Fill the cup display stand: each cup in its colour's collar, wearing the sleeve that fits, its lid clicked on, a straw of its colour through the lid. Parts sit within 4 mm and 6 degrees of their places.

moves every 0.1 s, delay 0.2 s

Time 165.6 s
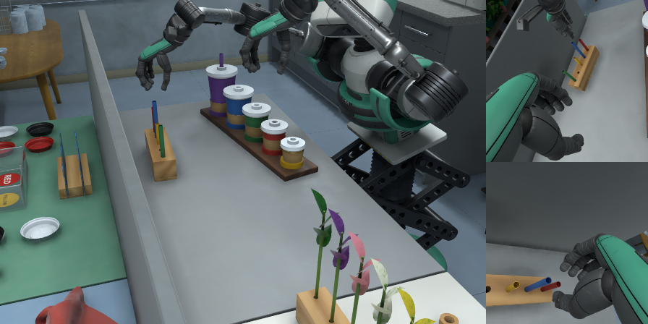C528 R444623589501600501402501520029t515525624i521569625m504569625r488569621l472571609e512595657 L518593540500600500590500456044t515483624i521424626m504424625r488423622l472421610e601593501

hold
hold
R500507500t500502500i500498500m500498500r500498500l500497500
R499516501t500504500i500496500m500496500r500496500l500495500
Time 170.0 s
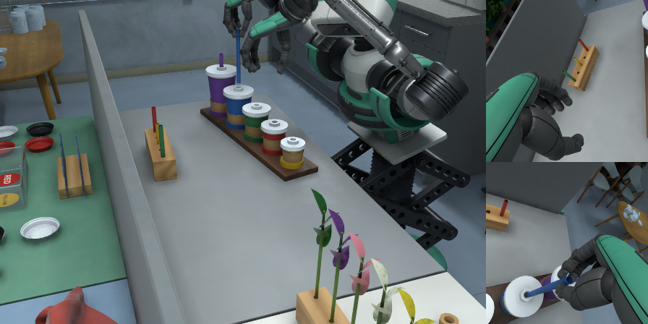C528 R501597634500600500402500520005t515536624i521556625m504556625r488551621l472553609e528582708 L518593540500600500590500456044t515483624i521424626m504424625r488423622l472421610e601593501

R499501499
R499502499
R499505499
R500509499
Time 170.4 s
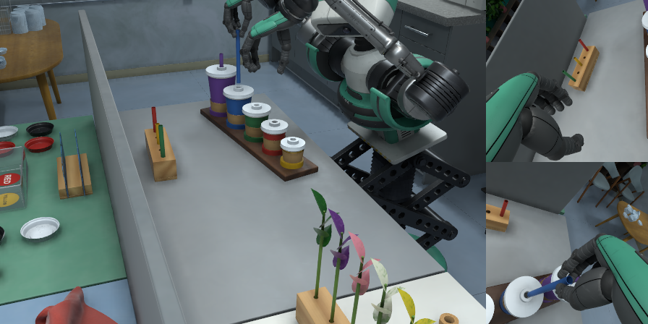C528 R501598633500600500402500520005t515536624i521556625m504556625r488551621l472553609e527582707 L518593540500600500590500456044t515483624i521424626m504424625r488423622l472421610e601593501

R501512500
R501514500
R500511500
R500506500
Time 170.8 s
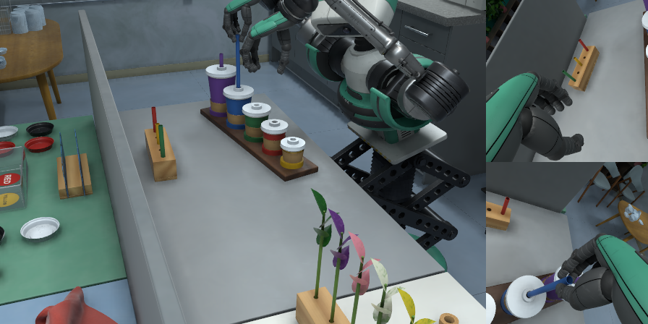C528 R501602633500600500402500520005t515536624i521556625m504556625r488551621l472553610e527583708 L518593540500600500590500456044t515483624i521424626m504424625r488423622l472421610e601593501

hold
hold
hold
R500506501
R501513501500500501500
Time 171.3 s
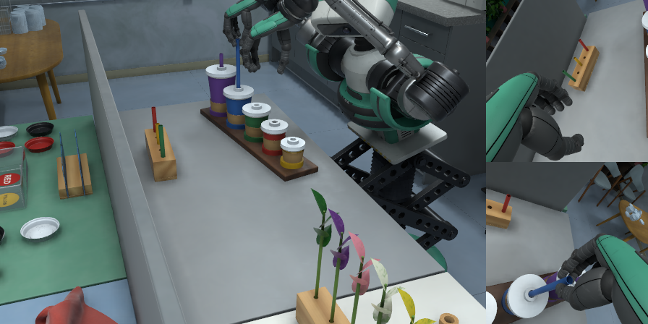C528 R501604633500600500402500520005t515536624i521556625m504556625r488551621l472553609e526585709 L518593540500600500590500456044t515483624i521424626m504424625r488423622l472421610e601593501

R501519501
R501522500
R501525500
R501526501
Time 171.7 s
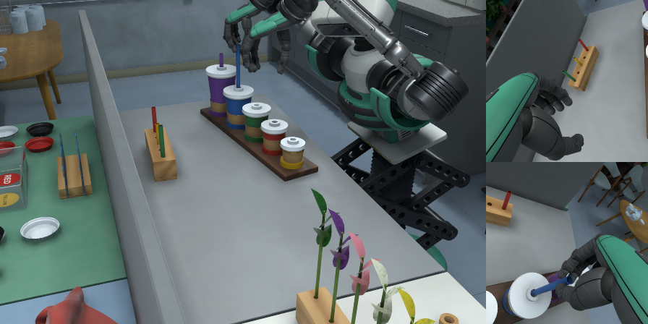C528 R501610633499600500402499520005t515536624i521556625m504556625r488551621l472553610e526586710 L518593540500600500590500456044t515483624i521424626m504424625r488423622l472421610e601593501

R501526501e500507506
R501525500499500501500
R501521500
R500519500500500500500
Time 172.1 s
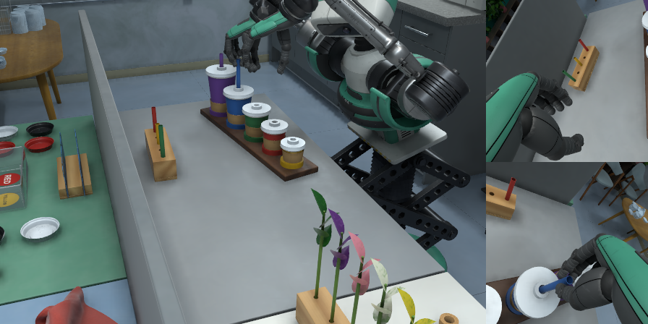C528 R501621634499600500402499520005t515536624i521556625m504556625r488551621l472553609e525590712 L518593540500600500590500456044t515483624i521424626m504424625r488423622l472421610e601593501

R500515500
R500513500
R500509500
R500506500
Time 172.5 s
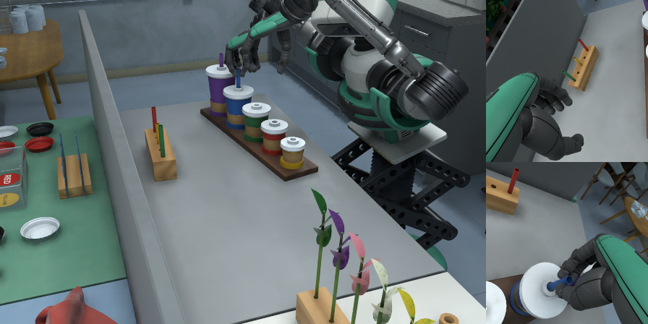C528 R501628633499600500402499520005t515536624i521556625m504556625r488551621l472553609e525593713 L518593540500600500590500456044t515483624i521424626m504424625r488423622l472421610e601593501

R501503500
hold
hold
hold
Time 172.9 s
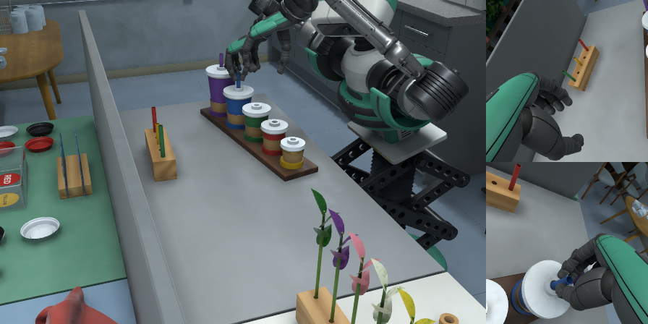C528 R501631633499600500402499520005t515536624i521556625m504556625r488551621l472553609e524594714 L518593540500600500590500456044t515483624i521424626m504424625r488423622l472421610e601593501

R500500500t500502500i500499500m500499500
Rt501500500i500499500m500499500
Rt500499500i500501500m500501500r500501500l500501500
R500500500t500498500i500502500m500502500r500502500l500502500
R500499500t500498500i500503500m500503500r500503500l500503500
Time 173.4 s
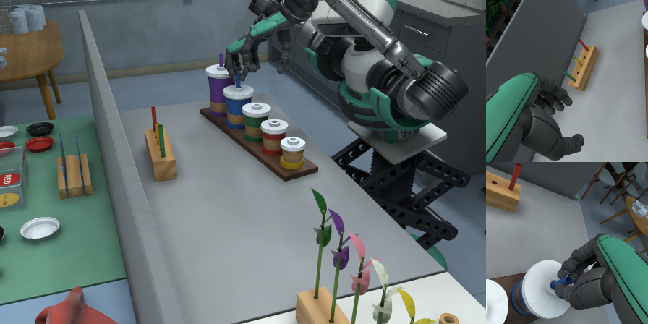C528 R501631633499600500402499520006t515535625i521557626m504556625r488551621l472553609e524594714 L518593540500600500590500456044t515483624i521424626m504424625r488423622l472421610e601593501

R500497500t500497500i500503500m500504500r500504500l500504500
R499491498t500492500i500509500m500509500r500511500l500509500
R496485494500499500500t500491500i500510500m500510500r500516500l500512500
R489483484500496500500
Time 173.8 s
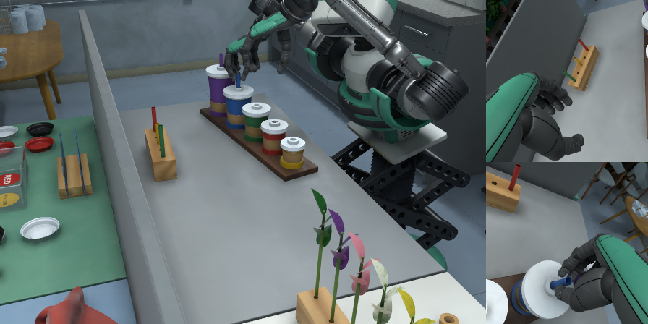C528 R501630633499600500402499520012t515533625i521560626m504560625r488555621l472557609e524594713 L518593540500600500590500456044t515483624i521424626m504424625r488423622l472421610e601593501

R482484474500494500500l501508500
R476488464500493500500l501505500e489488471
R472491458500492500500
R470495455500491500500
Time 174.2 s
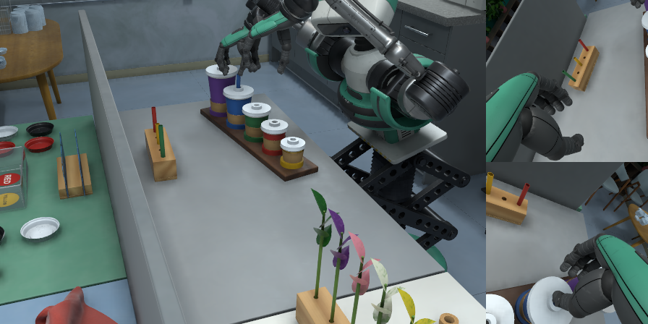C528 R495624626499600500401499515029t515525625i521569626m504569625r488569621l472569610e522591708 L518593540500600500590500456044t515483624i521424626m504424625r488423622l472421610e601593501

R470497455500490500500
R470499455499490501500
R470500455499491501500
R470501455499491501500
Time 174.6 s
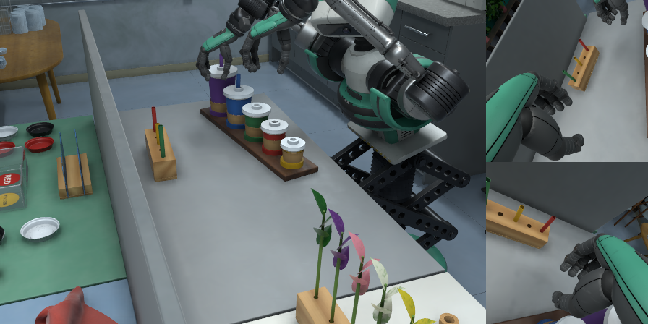C528 R483622607500600501400500502030t515524625i521569626m504569625r488570621l473571610e516588693 L518593540500600500590500456044t515483624i521424626m504424625r488423622l472421610e601593501

R470502455500491500500
R470502455500491500500
R470503455499491501500
R470504455499491501500
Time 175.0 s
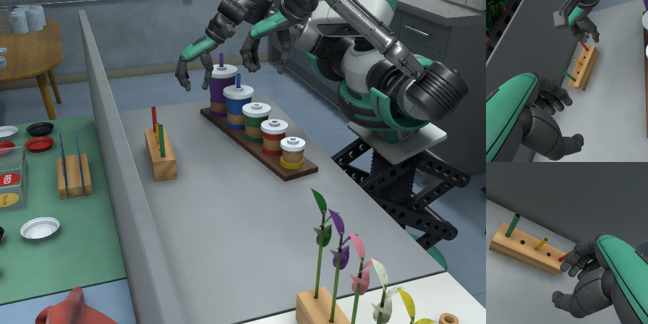C528 R471622589501600501401501489030t515524625i521569626m504569625r488570621l473571610e513589677 L518593540500600500590500456044t515483624i521424626m504424625r488423622l472421610e601593501

R470505456499491501500
R471507457499491501500
R474510461499492501500
R481512471499494501500
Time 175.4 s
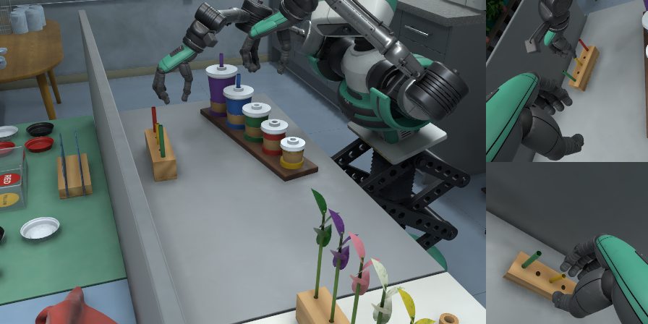C528 R459624570501600501403501476030t515524625i521569626m504569625r488570621l473571610e513593657 L518593540500600500590500456044t515483624i521424626m504424625r488423622l472421610e601593501

R488512482499496501500
R493507492
hold
R500500500
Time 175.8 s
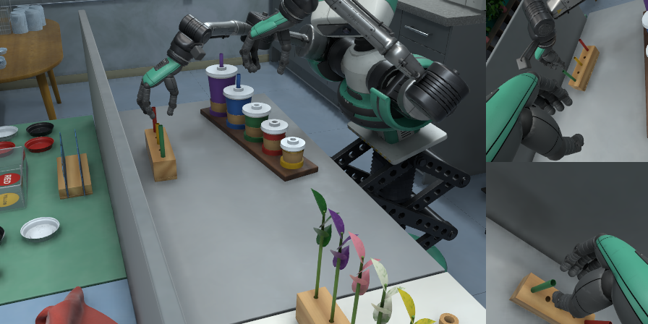C528 R451629560501600500405501468030t515524625i521569626m504569625r488570621l473571610e516598641 L518593540500600500590500456044t515483624i521424626m504424625r488423622l472421610e601593501

hold
R500500500
hold
hold
R501508500t500504500i500496500m500497500r500498500l500498500
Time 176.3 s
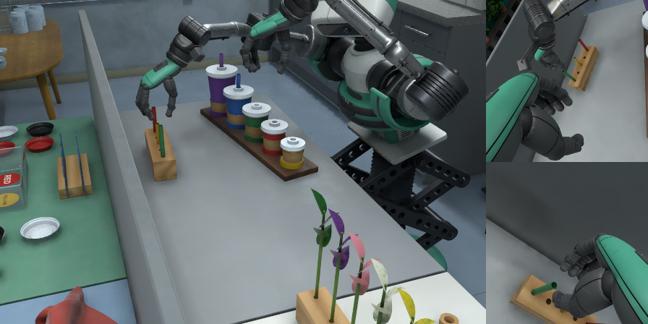C528 R451629559500600500405500468030t515524625i521569626m504569625r488570621l473571610e517599640 L518593540500600500590500456044t515483624i521424626m504424625r488423622l472421610e601593501

R501516500t500506500i500494500m500495500r500495500l500496500
R500522500t500506500i500494500m500495500l500496500
R499521500t500505500i500494500m500495500r500495500l500495500
R500517500t500505500i500494500m500495500r500495500l500495500
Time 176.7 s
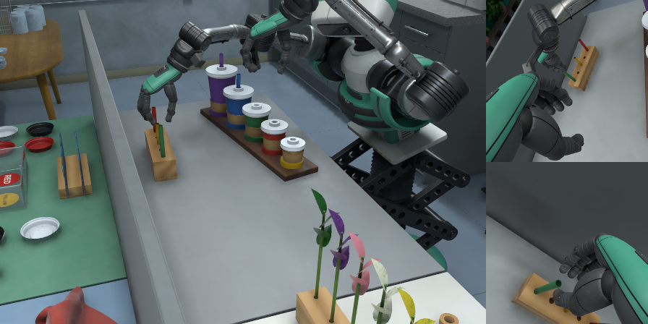C528 R451633559500600500405500469022t515528625i521565626m504566625r488567621l473569610e516600641 L518593540500600500590500456044t515483624i521424626m504424625r488423622l472421610e601593501

R501510501t500505500i500494500m500495500r500495500l500494500
Rt500505500i500495500m500495500r500495500l500494500
Rt500502499i500498499m500499499r500495500l500495500
Rt500505498i500496498m500498499
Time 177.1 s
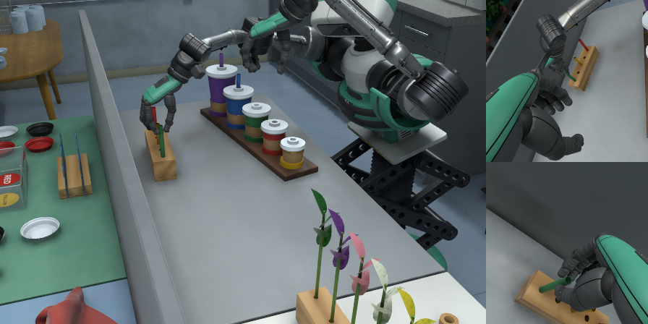C528 R451639559500600500405500469010t515534625i521558626m504560626r488561621l473562610e514603643 L518593540500600500590500456044t515483624i521424626m504424625r488423622l472421610e601593501

Ri500497499r500493500l500494500
R500498499t500504499
R500490499
R500479499
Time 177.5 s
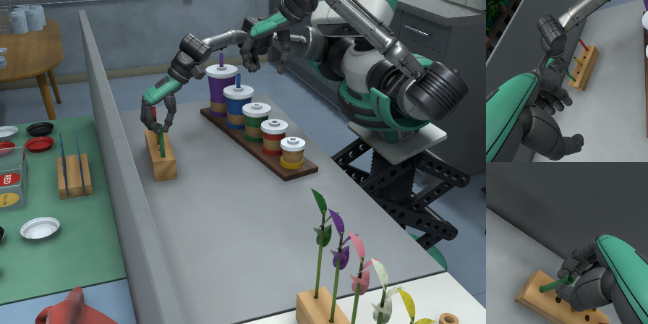C528 R451639559500600500405500469005t515537624i521556625m504558625r488554622l472556610e514603643 L518593540500600500590500456044t515483624i521424626m504424625r488423622l472421610e601593501

R500466500
R501459501
R504461503
R509466507501499500500
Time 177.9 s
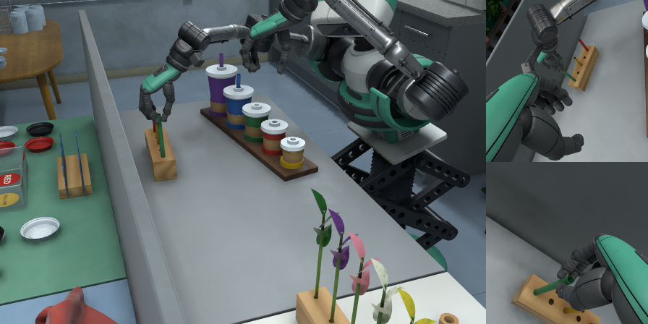C528 R451630559500600500405500468005t515537624i521556625m504558625r488552622l473554610e516600640 L518593540500600500590500456044t515483624i521424626m504424625r488423622l472421610e601593501

R519470516501497500500
R529473524500496500500
R537477531500496500500
R541481534500496499500
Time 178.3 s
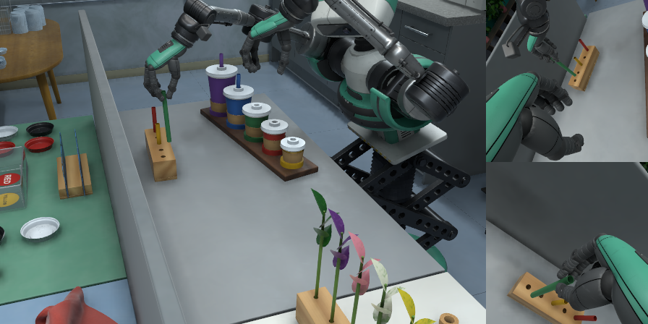C528 R456616563500600501406500466005t515537624i521556625m504558625r488552622l473554610e518593642 L518593540500600501590500456044t515483624i521424626m504424625r488423622l472421610e601593501

R543485534500495499500e496488551
R543489534500495499500e500490550
R543491535500495499500
R543492536500495499500
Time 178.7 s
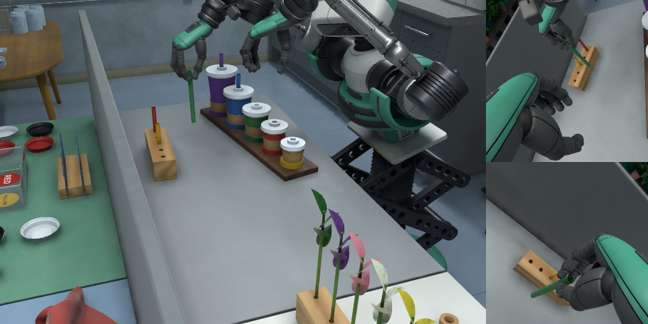C528 R473609577499600500408499460005t515537624i521556625m504558625r488552622l473554610e514587664 L518593540500600500590500456044t515483624i521424626m504424625r488423622l472421610e601593501

R544493535501494499500
R544494535501494499500
R544495535501495499500
R544497535500495499500t502502499m500498499
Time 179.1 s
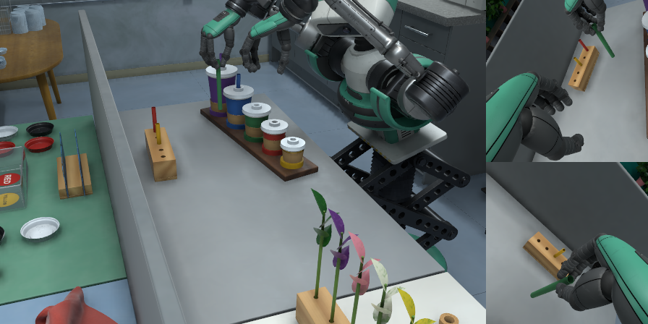C528 R491606591499600500412499453005t515537624i521556625m504558625r488552622l473554610e515585682 L518593540500600500590500456044t515483624i521424626m504424625r488423622l472421610e601593501

R542500533500495499500e511501532
R538503531501495499500
R529506523
R518509515501498499500
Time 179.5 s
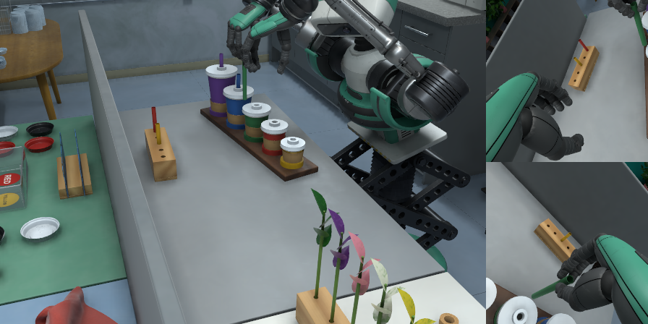C528 R508605605499600499415499447005t516536624i521556625m504557624r488552622l473554610e519586697 L518593540500600500590500456044t515483624i521424626m504424625r488423622l472421610e601593501

R508508506t499503500
hold
R501500500500500499500
hold
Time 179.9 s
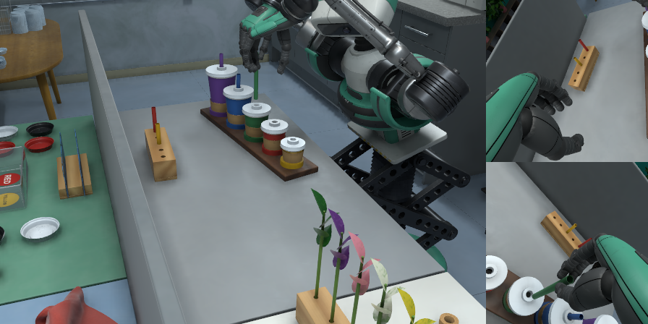C528 R514608610499600500416499445005t516536624i521556625m504557624r488552622l473554610e521588704 L518593540500600500590500456044t515483624i521424626m504424625r488423622l472421610e601593501

hold
R502501498
R504502496
R505503496
